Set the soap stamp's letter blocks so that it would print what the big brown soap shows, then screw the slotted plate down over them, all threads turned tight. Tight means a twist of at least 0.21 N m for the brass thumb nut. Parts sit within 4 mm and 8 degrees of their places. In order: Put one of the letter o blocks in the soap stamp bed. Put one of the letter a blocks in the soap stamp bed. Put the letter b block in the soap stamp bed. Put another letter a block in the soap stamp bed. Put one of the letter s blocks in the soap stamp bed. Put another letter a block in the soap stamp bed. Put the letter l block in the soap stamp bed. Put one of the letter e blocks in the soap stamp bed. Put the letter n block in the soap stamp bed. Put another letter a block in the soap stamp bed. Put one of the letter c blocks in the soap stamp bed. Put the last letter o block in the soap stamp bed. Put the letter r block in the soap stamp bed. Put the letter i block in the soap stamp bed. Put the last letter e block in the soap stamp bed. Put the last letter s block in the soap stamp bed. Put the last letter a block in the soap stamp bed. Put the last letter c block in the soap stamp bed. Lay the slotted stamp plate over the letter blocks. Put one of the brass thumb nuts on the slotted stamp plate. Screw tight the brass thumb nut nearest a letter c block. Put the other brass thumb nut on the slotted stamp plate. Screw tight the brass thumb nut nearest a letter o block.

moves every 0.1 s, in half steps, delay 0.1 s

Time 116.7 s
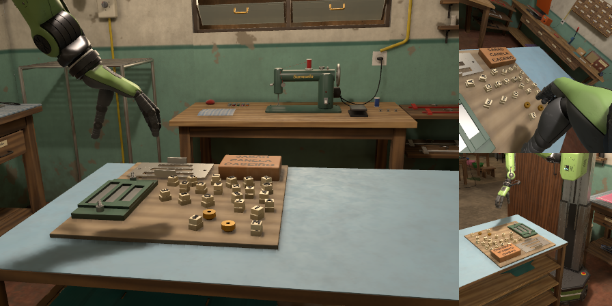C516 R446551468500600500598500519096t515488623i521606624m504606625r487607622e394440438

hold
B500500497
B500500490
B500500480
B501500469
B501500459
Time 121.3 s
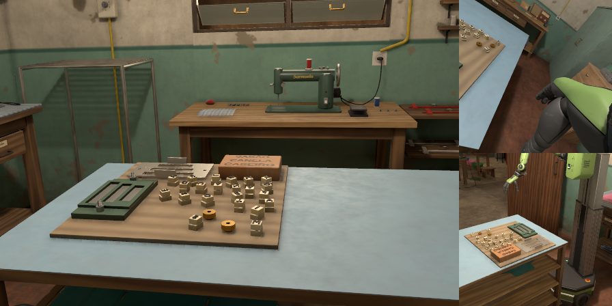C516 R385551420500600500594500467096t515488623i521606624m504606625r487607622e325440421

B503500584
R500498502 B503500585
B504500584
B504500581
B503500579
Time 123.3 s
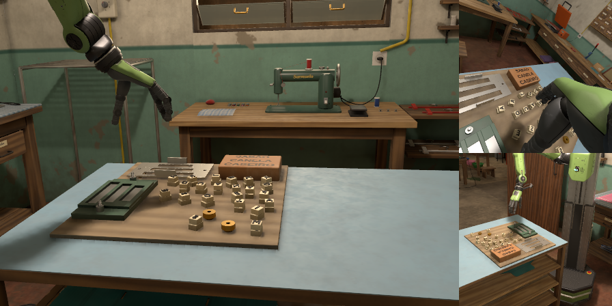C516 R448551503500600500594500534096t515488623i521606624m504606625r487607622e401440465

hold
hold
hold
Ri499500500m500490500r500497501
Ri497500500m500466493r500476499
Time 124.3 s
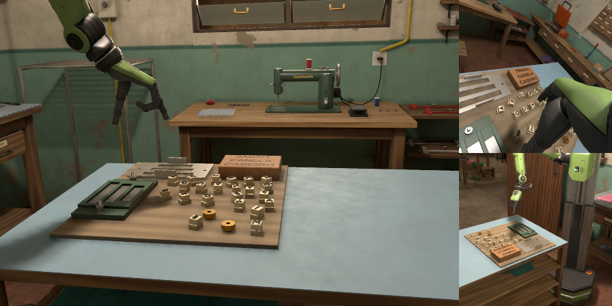C516 R448551503500600500594500534072t515488623i515605624m506544580r490540572e401440465

Rm501500495r500500495
Rr500501496
hold
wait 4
R502498500
R506494496500500498500
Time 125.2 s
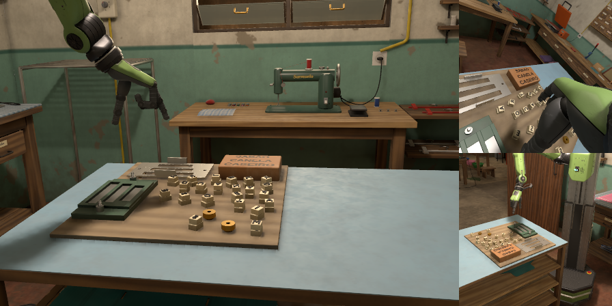C516 R448551503500600500594500534072t515488623i515605624m507544575r490540566e401440465

R514490489500500494500
R521482483500502490500
R529476475497502484500
R535470468497502480500
R540464460495502478500
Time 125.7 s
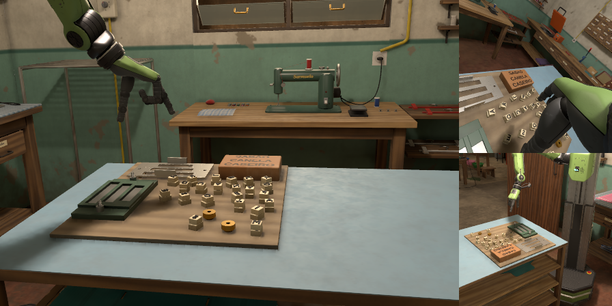C516 R453547499509600499594492533072t515488623i515605624m507544575r490540566e396441459

R546458452495504476500
R545454444495506474500
R545452436493508472500
R543452428491510470500
R540454422489512471500
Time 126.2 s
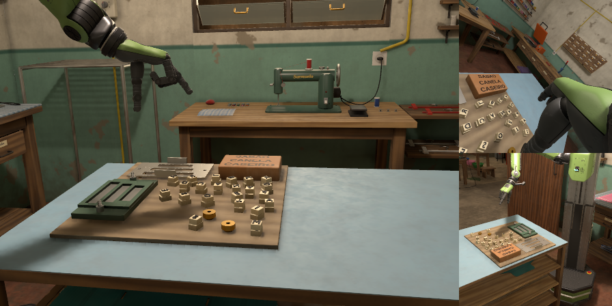C516 R466535484532595492591472530072t515488623i515605624m507544575r490540566e385447445

R536456418489514473500
R530462416487516475500
R524470415487520477500
R516482417487522481500
R510494423487522485500
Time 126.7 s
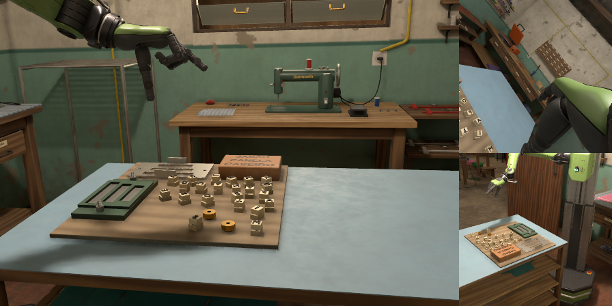C516 R475525461550583476586454520072t515488623i515605624m507544575r490540566e372464434

R509504430487522487500
R505516442490520492500
R504530456492520496500
R506536468490520500500
R507542482490520506500
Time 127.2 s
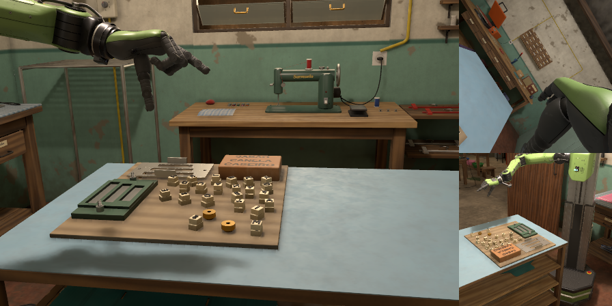C516 R477529444549577459586449508072t515488623i515605624m507544575r490540566e364492435

R508542494491518512500
R508544510491516518500
R509546528493510522500
R512546545495504524500
R513542559497500526500
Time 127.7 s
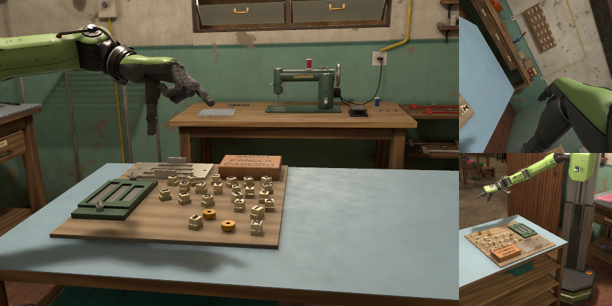C516 R478542446531579448593463500072t515488623i515605624m507544575r490540566e370517452

R513536571499496526500
R514530579499492524500
R516522585499488524500
R516514587501484522500
R514510585501484518500
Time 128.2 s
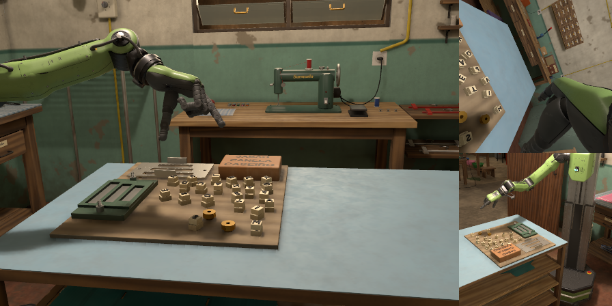C516 R482550466516584448599485506072t515488623i515605624m507544575r490540566e381526473

R512504580501484516500
R509500570501486514500
R509498560501488512500
R506498548500490508500
R504498534500492504500
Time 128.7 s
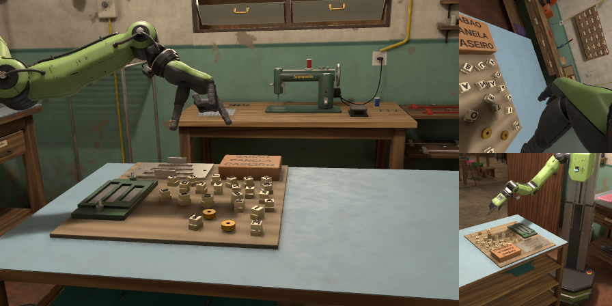C516 R485551485511586451598498519072t515488623i515605624m507544575r490540566e388528486

R503498520500496502500
hold
R500500502
R500500500500500500500
R500500500
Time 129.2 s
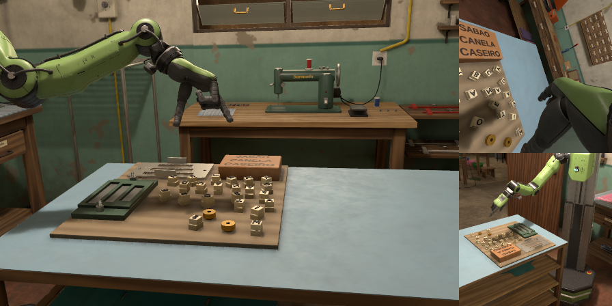C516 R485550488511587451597500522072t515488623i515605624m507544575r490540566e389528487

hold
R500502500
R500512500e500512500
R500528500e500530500
R500544502e500542500
R500552502e498546500
R500554500e498546500
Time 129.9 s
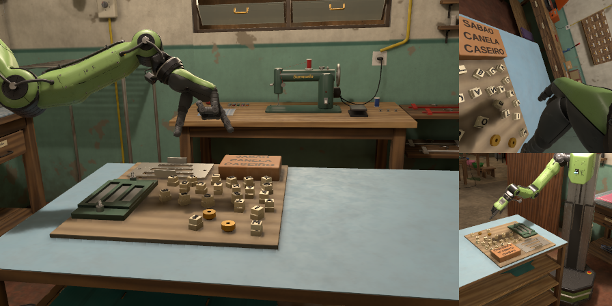C516 R485559488511587452597500522072t515488623i515605624m507544575r490540566e388536488

R500548500e498544500
R500542500e500542500
R500540502e500542500
R500540502e500542500
R500534500e502540500
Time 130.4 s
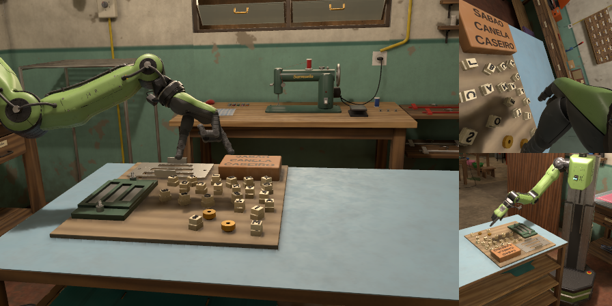C516 R485571488511587452597500522072t515488623i515605624m507544575r490540566e388547488

R500518500e504528500
hold
hold
R498500500
hold
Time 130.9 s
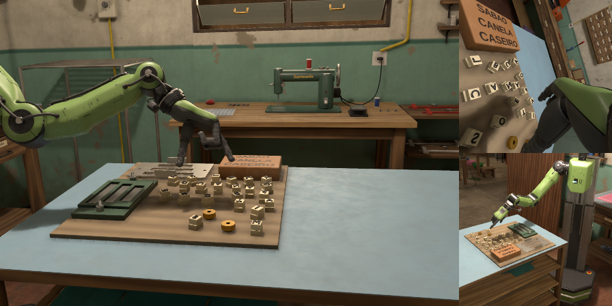C516 R485573488511587451597500522072t515488623i515605624m507544575r490540566e389551488

hold
hold
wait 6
R500526502500498500500t500502500i500496501
R500546502500496500500t500510502i500484502
R498538500t500513501i500483501
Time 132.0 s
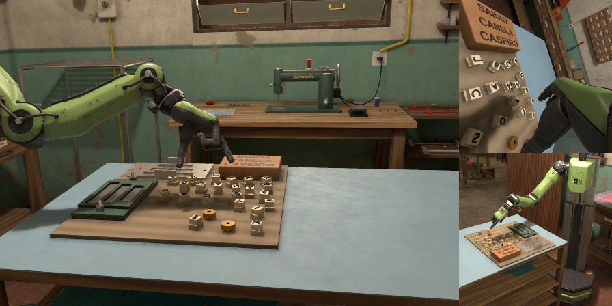C516 R485577488512587452597500523069t515489623i515603624m507544575r490540566e387552488

Rt500514500i500487500
Rt500511500i500489500
Rt500512500i500487500
Rt500514500i500487500
Rt500512500i500488500
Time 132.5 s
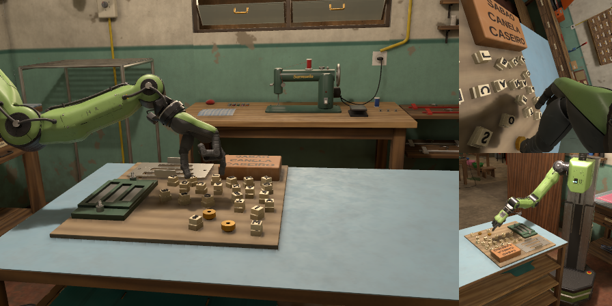C516 R485580488512587452597500524036t515510624i515578625m507544575r490540566e387553488

Rt500510500i500495500
Rt500509500i500495500
Rt500502499i500494499m500500499
Rt501515497i502480495m500500497r500500498
Rt500502500i500498500m499500500r500499500
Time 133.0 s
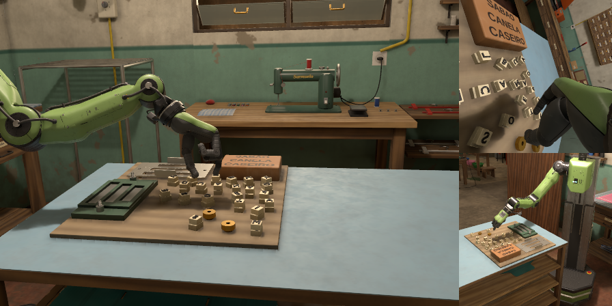C516 R485580488512587452597500524017t515523624i515566625m507544574r490540566e387553488

R500504500t501515497i502489497m500500499r500500499
R500522500500498500500t500496501i499510502m500500502r500500501
R500538500500496500500
R498530500t499492502
R498512502500498500500i499504501
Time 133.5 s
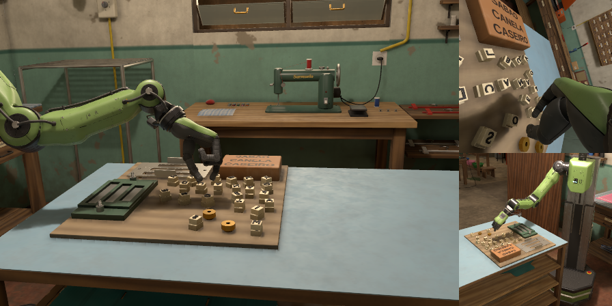C516 R485585488513587452597500526012t516528624i516566625m506544574r490540566e385554488

hold
hold
R498512504486480497500
R496524506474460491500
R494530506467452486500
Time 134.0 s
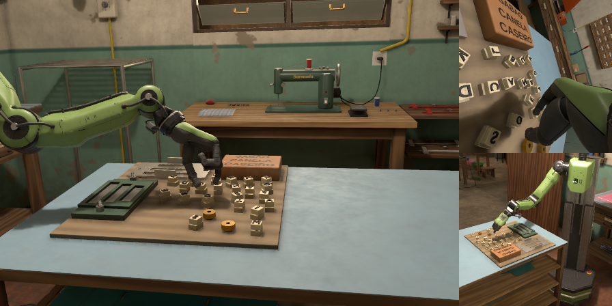C516 R485588489519583448593501535016t515525624i515568625m506544575r490540566e382556487

R494530506469456483500
R496532504481470487500
R498532504492484492500
R500520502
hold
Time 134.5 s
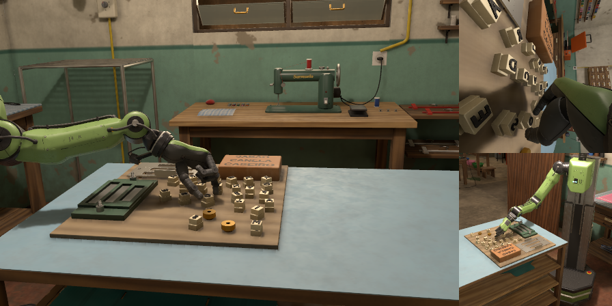C516 R485595489543569442580500560016t515525624i515568625m506544575r490540566e375560485

hold
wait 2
Rt500505500i500495500
Rt500506500
Rt500506500i500494500
Rt500505500i501494500
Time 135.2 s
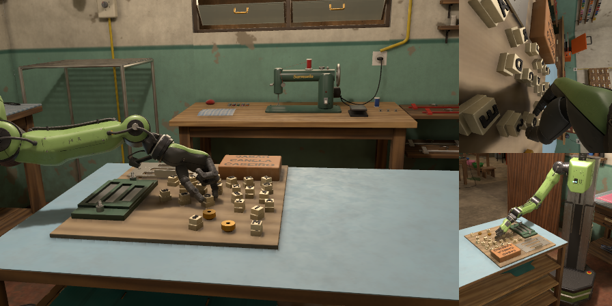C516 R485595489543569442580500560009t515530625i515564626m506544575r490540566e375560485

Rt500501499i500498499
Rt500503499i500497499m500500498r500500499
Rm500500497r500500498
Rt500504499i500497499r500500497
Rm500500498
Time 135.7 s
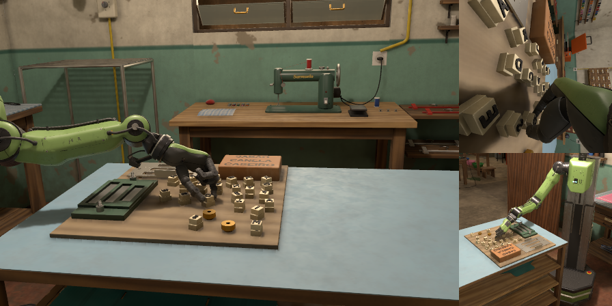C516 R485595489543569442580500560008t515530624i515563626m507544572r490540565e375560485

hold
hold
R502500500514518509500
R506498500529538519500
R508498498535548520500
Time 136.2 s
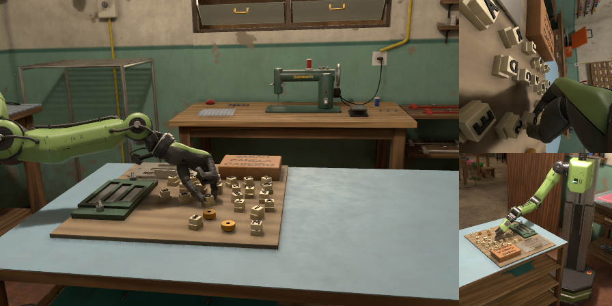C516 R485595489531578445587500549008t515531624i515563625m507544571r490540563e379558487

R508498496537550516500
R506498494537550510500
R506498494534550508500
R504498494534552504500
R504498494534552500500
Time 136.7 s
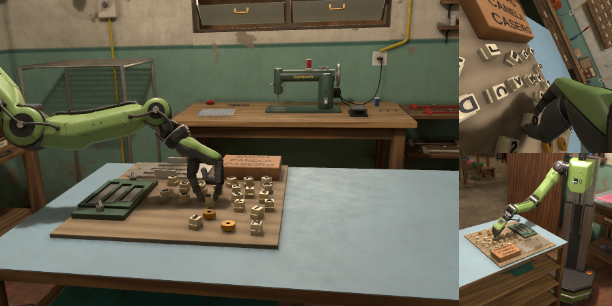C516 R486595489501594467600500504008t514531624i515563625m507544571r490540563e388552491

R502498492532552496500
R500498492532554494500t502503500m500500499r500501499
R500498492532554492500
R498500494531554488500
R498500494531552482500
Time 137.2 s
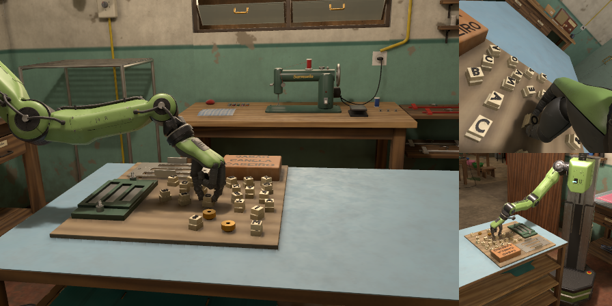C516 R486595488498600497590500456008t515531625i515563625m507544570r490541562e391550490

R496502494527546483500
R496500496518528489500
R498500498506512496500
R500500500
R500500502500500500500
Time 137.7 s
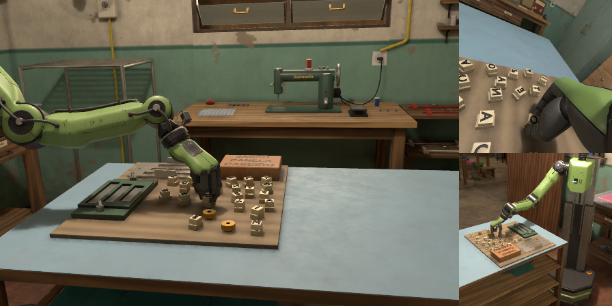C516 R485595488508599510578500437008t515531625i515563625m507544570r490541562e388552488

hold
hold
R500474500500502500500
R496448502500504500500
R475436513496500498500
R445442527494494500500
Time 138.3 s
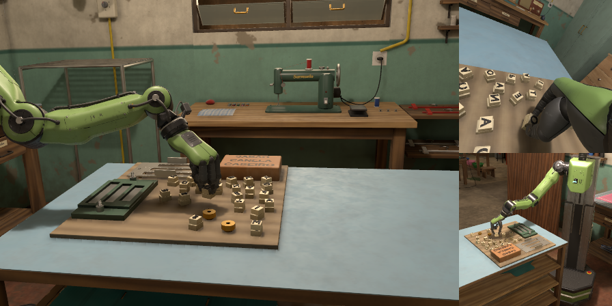C516 R483587489509599509577499436008t516531625i515563625m507544570r490541562e388552487

R416464540490482498500
R394486551486470499500
R385502556484462499500
R387502555486458497500
R394504553488458497500
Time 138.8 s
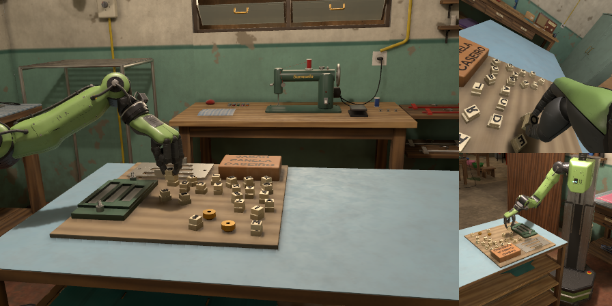C516 R457582501510599499591490459008t516531625i515563625m507544570r490541562e367562479

R408504546490462496500
R430510537492468498500
R451512528494476498500
R475510517498488500500
R492506508500496500500
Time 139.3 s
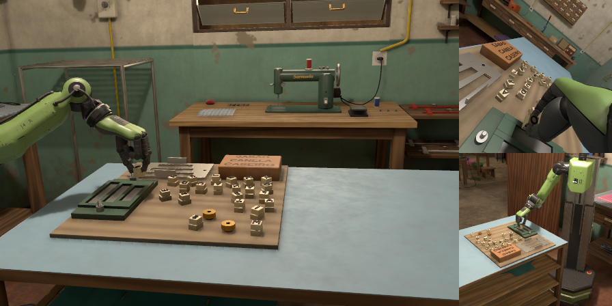C516 R441583509514599496598486484008t516531625i515563625m507544570r490541562e353565475

hold
hold
R498502498504506500500
R498504494508510500500
R498512494508508500500
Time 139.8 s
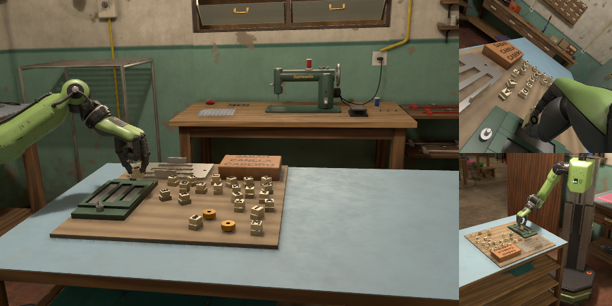C516 R440584508514599498597486480008t516531625i515563625m507544570r490541562e352565475

R498520498506504500500
R500524500504500498500
R500522500504500498500
R500518500
R498514500502500500500
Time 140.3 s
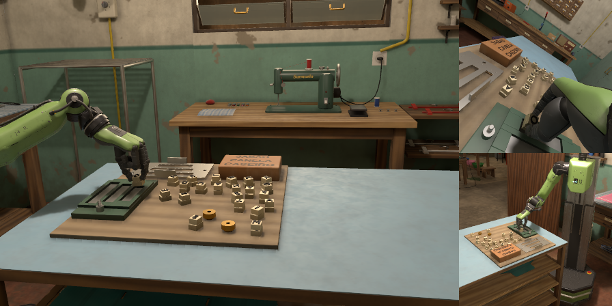C516 R440589508515599502597486478008t516531625i515563625m507544570r490541562e349566474

R496508502502500500500t499504499
R494504504502500500500
R498504506498500506500
R504506506493500512500
R508506506489500517500
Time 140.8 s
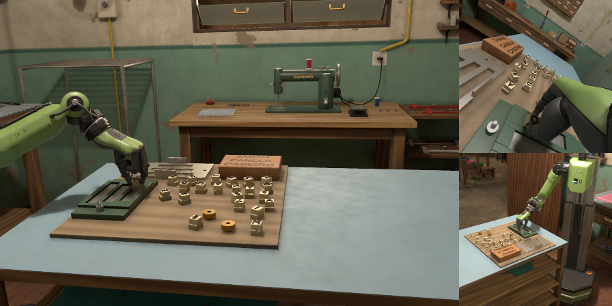C516 R440591509510599501597490478008t515531625i515563625m507544570r490541562e350567477

R508504506491500518500
R506502504495500512500
hold
hold
Rt501502499
